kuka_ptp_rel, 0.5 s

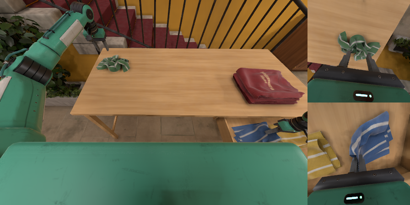R joints 81 97 -118 81 111 -58 -26, 313 -724 768, -1 20 -98, 1 98 20, 3. L joints 81 34 -65 58 69 -91 20, 803 344 1024, 21 0 -98, 0 100 0, 50. Torso joints 636. Base. Head 0 57. Camera 124 -2 1413, 54 0 -84, 0 -100 0

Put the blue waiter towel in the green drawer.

R: PTP_REL {A1 -0.90, A2 -1.77, A3 -1.68, A4 -2.70, A5 2.68, A6 1.74, A7 -2.38}
R: GRIP(2.7)
L: PTP_REL {A1 0.01, A2 -0.04, A3 -0.01, A4 -0.05, A5 -0.01, A6 0.00, A7 -0.01}
